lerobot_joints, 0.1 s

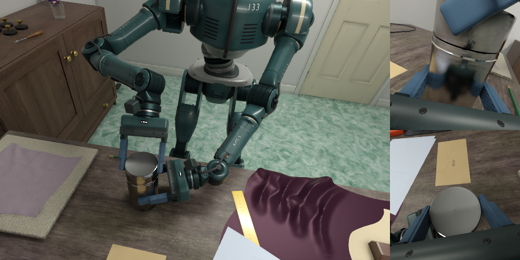R joints 59 39 -63 100 -147 68 50, 615 -170 150, 72 8 -69, 11 -99 0, 79. L joints 49 -15 -28 23 -69 44 -108, 613 -175 62, 35 -93 -10, -94 -35 1, 77. Torso joints 375. Camera 977 -31 613, -75 -4 -66, -13 99 9
{"right_j1.pos": 59.5, "right_j2.pos": 39.4, "right_j3.pos": -63.0, "right_j4.pos": 99.6, "right_j5.pos": -146.5, "right_j6.pos": 68.1, "right_j7.pos": 50.4, "right_grip.pos": 72, "left_j1.pos": 48.8, "left_j2.pos": -15.2, "left_j3.pos": -27.9, "left_j4.pos": 23.5, "left_j5.pos": -69.0, "left_j6.pos": 44.0, "left_j7.pos": -107.6, "left_grip.pos": 70, "t1.pos": 375.0}

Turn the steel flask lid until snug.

{"right_j1.pos": 59.6, "right_j2.pos": 39.5, "right_j3.pos": -62.9, "right_j4.pos": 99.6, "right_j5.pos": -145.6, "right_j6.pos": 68.0, "right_j7.pos": 49.7, "right_grip.pos": 87, "left_j1.pos": 48.9, "left_j2.pos": -15.2, "left_j3.pos": -27.8, "left_j4.pos": 23.2, "left_j5.pos": -68.9, "left_j6.pos": 44.1, "left_j7.pos": -107.8, "left_grip.pos": 91, "t1.pos": 375.0}
